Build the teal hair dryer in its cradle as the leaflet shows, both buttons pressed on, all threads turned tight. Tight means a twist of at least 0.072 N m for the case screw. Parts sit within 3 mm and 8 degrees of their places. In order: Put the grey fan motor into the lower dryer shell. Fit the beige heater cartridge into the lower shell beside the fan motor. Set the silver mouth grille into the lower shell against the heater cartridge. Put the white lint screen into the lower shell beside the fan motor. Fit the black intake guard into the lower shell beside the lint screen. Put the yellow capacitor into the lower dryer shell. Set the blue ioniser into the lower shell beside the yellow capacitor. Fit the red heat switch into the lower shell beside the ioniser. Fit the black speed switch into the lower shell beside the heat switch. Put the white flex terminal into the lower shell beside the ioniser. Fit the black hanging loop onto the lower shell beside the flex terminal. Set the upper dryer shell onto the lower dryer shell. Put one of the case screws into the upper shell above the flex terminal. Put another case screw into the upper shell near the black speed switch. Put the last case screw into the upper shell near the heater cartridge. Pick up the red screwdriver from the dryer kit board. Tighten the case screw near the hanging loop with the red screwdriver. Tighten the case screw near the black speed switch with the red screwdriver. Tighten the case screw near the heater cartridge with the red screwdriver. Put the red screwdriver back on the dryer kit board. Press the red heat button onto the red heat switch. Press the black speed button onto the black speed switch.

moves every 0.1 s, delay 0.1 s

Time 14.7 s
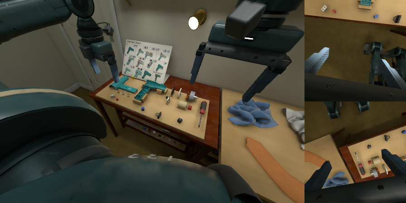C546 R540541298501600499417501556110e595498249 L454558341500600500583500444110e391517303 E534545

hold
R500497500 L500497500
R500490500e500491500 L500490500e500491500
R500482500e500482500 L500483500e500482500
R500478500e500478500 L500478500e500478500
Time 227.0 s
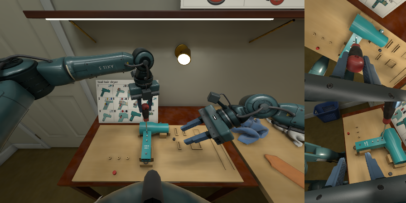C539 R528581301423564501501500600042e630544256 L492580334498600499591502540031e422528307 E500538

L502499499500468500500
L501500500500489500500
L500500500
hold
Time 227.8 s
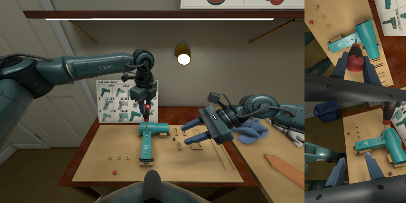C539 R528581301423564501501500600042e630544256 L493581333499600499562501579031e423528307 E500538

L499502500500518500500
L499501500500514500500
L500501500
hold
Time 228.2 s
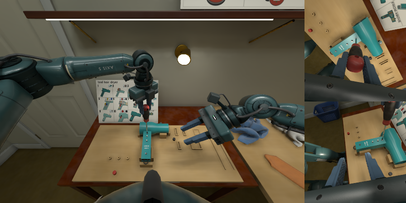C539 R528581301423564501501500600042e630544256 L492581334499600499574501567031e422528307 E500538

L500501499500501501500
R499501501500500500472 L500501500500500501500
R493507503500501500500 L500501500499497501500
R485514505500503501500 L499500500499492500500
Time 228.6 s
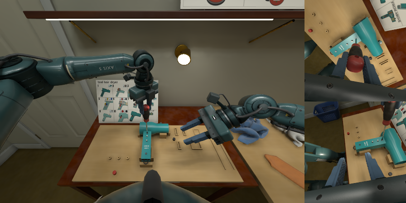C539 R527581301423564501501500600038e630544257 L493581334499600499573501568031e422527307 E500538

R474523509500506501500 L499494499500489500500
R466530512500508502500 L500486500500486500500
R463533513501508502500 L503480503500472501500
R463535513501508502500 L507479507500458501500
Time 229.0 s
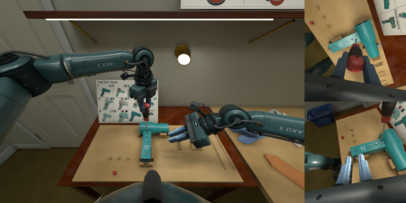C539 R515592305422563508510501599014e626549267 L493577334499600499558501582031e423526307 E500538

R463535513500508503500 L514486512500451500500
R463535513500508503500 L519495518500449500500
R467537511501508503500 L521500521500448500500
R473537509501508503500 L521500521501448500500
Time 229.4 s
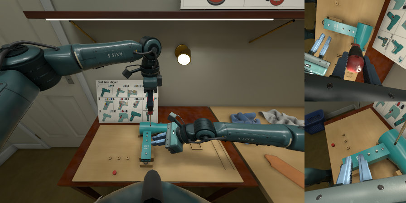C539 R499608311421560517521501598014e615559281 L499573340499600498487502599031e430522307 E500538

R483530507e483529503 L522499520501448500500
R491522504e490516502 L522499521501448500500
R496515502e495509500 L521500521501448500500
R498511501e497507499 L520502520501448500500
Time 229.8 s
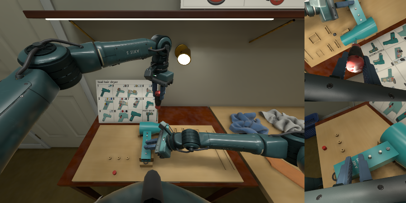C539 R492620313421558521526501596014e607571283 L509573349499600499420500560031e444521308 E500538

Re498504499 L516509515500449500500
L510517509500452500500
L504518505501462501500
L501514502500474501500
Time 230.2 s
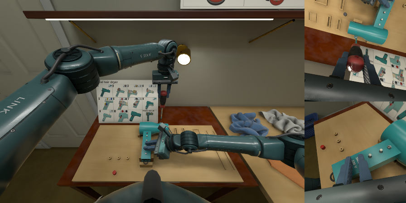C539 R491621313421558521527501596014e606573283 L514578354499600499400499490031e456523308 E500538

L500507500500486500500
hold
L499500500
hold
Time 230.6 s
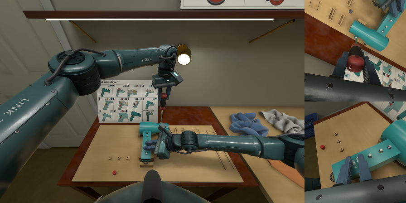C539 R491621313421558521527500596014e606574283 L515581354499600500404499473031e456525308 E500538

hold
L500503500
L500506501
L500508501
L500508500500504500500
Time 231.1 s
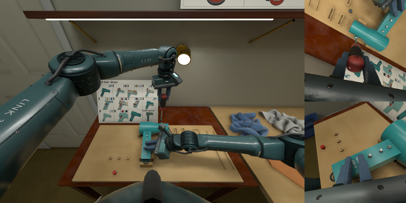C539 R491621313421558521527500596014e606573283 L514582355499600500404499473031e456525308 E500538

L500505499500524500500
L500502499500545500500
L500501498500555500500
L500501498500557500500
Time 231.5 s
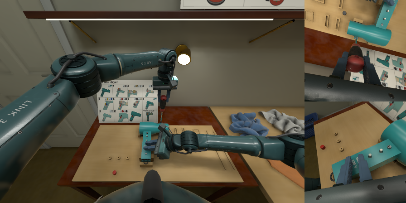C539 R491621313421558522527500596014e606574283 L515584354499600500400499508031e456527309 E500538

L499501498500557500500
L499501499499557500500
L499501499499557500500e498500499
L499501499500557500500
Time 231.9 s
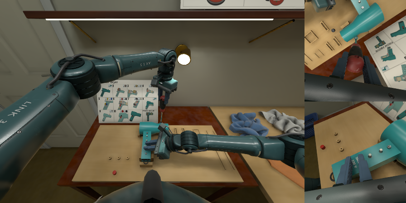C539 R491621313421558522527500596014e606574283 L514584354499600499450500587031e454528309 E500538

L498501499500557500500
L498501500500557500500
L498501500500557500500
L498501500500557500500
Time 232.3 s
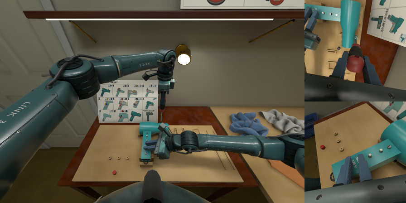C539 R491621313421558522527500596014e606573283 L514584353499600499524501597031e453529309 E500538

L498501501500557500500
L498501501500556501500
L498501502500557501500
L499501502500557501500
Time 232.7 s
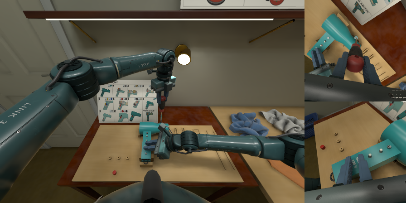C539 R491621313421558522527500596014e606573283 L513584353499600500594501535031e453530310 E500538

L499501502500557501500
L499500502500553501500
L499498502500533501500
L500496500500507501500
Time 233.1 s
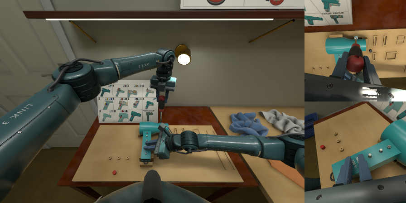C539 R491621313421558522527500596014e606573283 L513584354499600499593501463031e453531310 E500538

L500496499500477501500
L500498499500454500500
L500499499500444500500
L501499498500443500500
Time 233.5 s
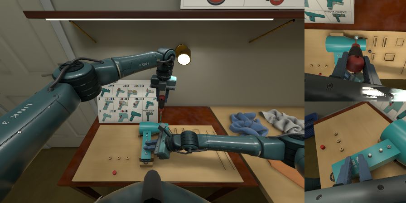C539 R491621313421558522527500596014e606573283 L513583354498600499599502489031e453531309 E500538

L502499498500443500500
L502500499500442500500
L502500500500442500500e500494498
L502500500501442500500
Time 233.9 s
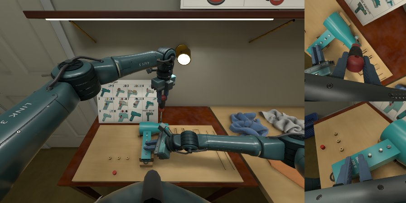C539 R491621313421558522527500596014e606573283 L513583353498600498564502577031e454529309 E500538

L501500500501442500500
L502500500500442500500
L501500501500442500500
L501500501500442500500
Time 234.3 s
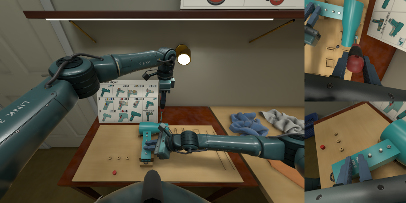C539 R491621313421558522527500596014e606573283 L514583353499600499493501600031e454528309 E500538

L501500501500442500500
L501500502500442500500
L501500502500443500500
L501499502500442500500
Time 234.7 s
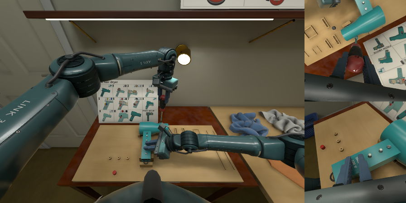C539 R491621313421558522527500596014e606573283 L514583354499600499413499549031e455526308 E500538

L500499502500442501500
L499500501500442501500
L499500501500442500500
L498500502500442500500
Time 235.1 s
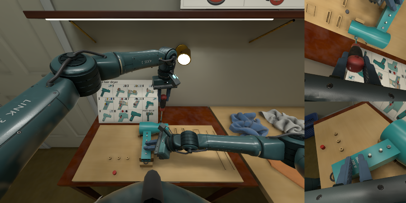C539 R491621313421558522527500596014e606573283 L515583355498600500403498475031e456525308 E500538

L498500501500443500500
L499499500500446500500
L498499501500466500500
hold
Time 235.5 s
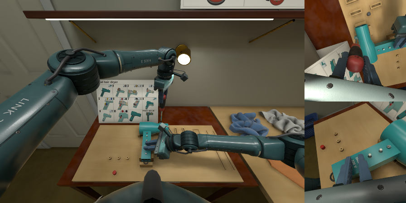C539 R491621313421558522527500596014e606573283 L514583355499600500461499408031e456524308 E500538

hold
L500500500500500500500
hold
L500501500
L500503500
L501505499500504500500
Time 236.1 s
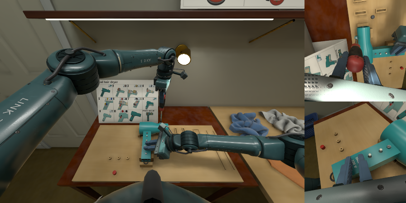C539 R491621313421558522527500596014e606573283 L514583355499600500465499406031e456524308 E500538

L501504499500524500500
L502502500500546500500
L502502500500556500500
L502502499500557500500
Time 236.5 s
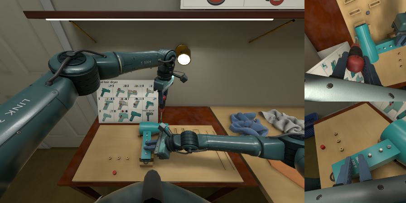C539 R491621313421558522527500596014e606573283 L514584355498600500427499432031e456526308 E500538

L502502499500558499500e499502501
L501502499499558499500
L501502498499558499500
L501502498500558499500
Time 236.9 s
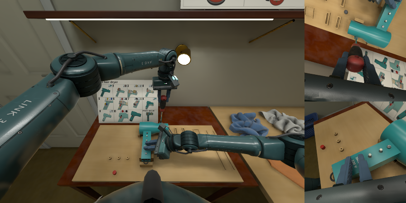C539 R491621313421558522527500596014e606573283 L515584354498600500401498512031e456527308 E500538

L500502498500559499500
L500502498499558499500
L500502498499558500500
L500502498499558500500
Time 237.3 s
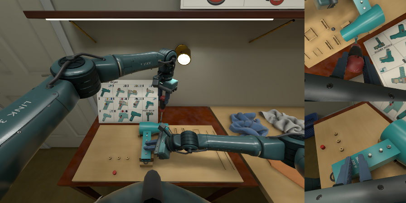C539 R491621313421558522527500596014e606573283 L514584354499600500437499577031e455528309 E500538

L499502498499558499500
L498502499499558499500
L498502499499558499500
L498502500499558500500
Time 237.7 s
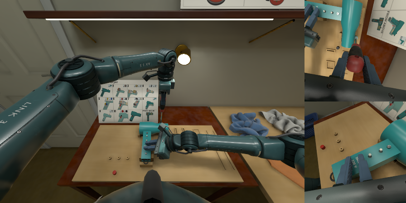C539 R491621313421558522527500596014e606573283 L514584353498600500519501598031e454529309 E500538

L499502500499558500500
L499502500499558500500
L499502501499559500500
L499502501499558500500
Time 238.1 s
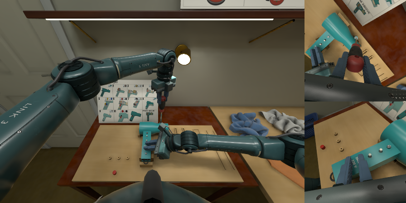C539 R491621313421558522527500596014e606573283 L513584353498600500587502549031e453530310 E500538

L499502501499558500500
L499501502499554500500
L500499501499534500500
L500496500500508500500
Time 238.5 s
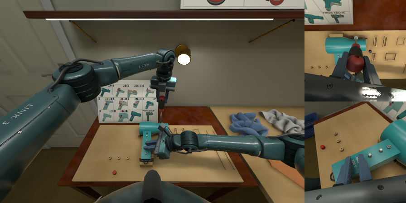C539 R491621313421558522527500596014e606573283 L513584354498600499592501460031e453532310 E500538

L500496498500478500500
L500498498500454500500e499493499
L501500499500444501500
L502499499500442500500
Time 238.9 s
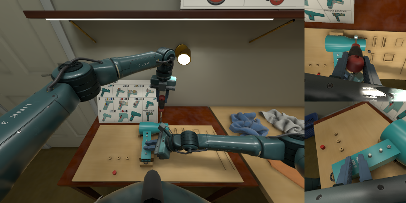C539 R491621313421558522527500596014e606573283 L513583354498600499600502501031e453530309 E500538

L501500498500442500500
L501500499500442500500
L502500500500442500500
L502500500500442500500
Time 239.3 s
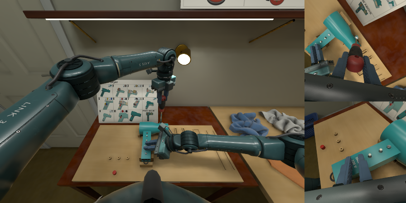C539 R491621313421558522527500596014e606573283 L513583353498600499571502571031e454529309 E500538

L502499500500442500500
L502499501500442500500
L502500501501443500500
L501500501501442501500
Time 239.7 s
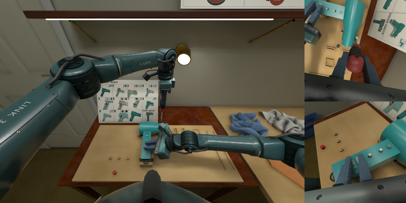C539 R491621313421558522527500596014e606573283 L514583353499600499491501600031e454528309 E500538

L501500502500442500500
L501500502500442500500
L500500502500442500500
L500500502500442500500
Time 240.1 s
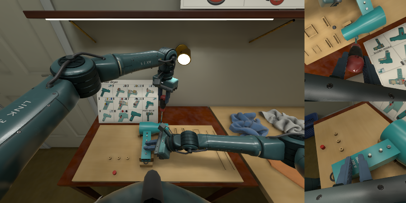C539 R491621313421558522527500596014e606573283 L515583354499600499418499557031e455527309 E500538

L500500502500442500500
L499500502500442501500
L498499501500443501500
L498499501500443500500e500493498
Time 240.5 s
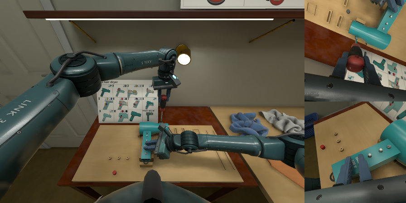C539 R491621313421558522527500596014e606573283 L515583355498600500408498462031e456525308 E500538

L498500501500442500500
L498500501500446500500
L499500500500467500500
L500500500500488500500
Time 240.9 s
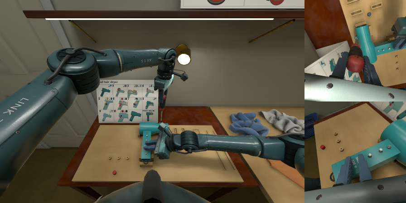C539 R491621313421558522527500596014e606573283 L514583355499600500457499410031e456523308 E500538

hold
L500500500
hold
L499502500500500500500
L500504500500504500500
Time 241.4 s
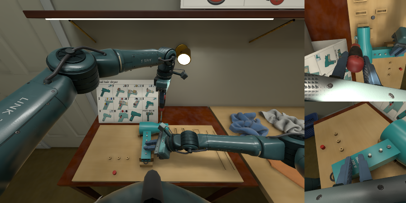C539 R491621313421558522527500596014e606573283 L514583355498600500467499406031e456523308 E500538

L501504500500524500500
L502501500500546500500
L502501499500556500500
L501501499500558499500
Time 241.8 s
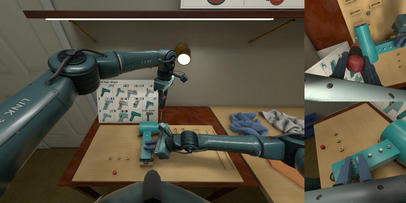C539 R491621313421558522527500596014e606573283 L514584355498600500428499430031e456525308 E500538

L501501499499558499500
L501501499499558500500
L501501498500558500500
L500501498500558499500
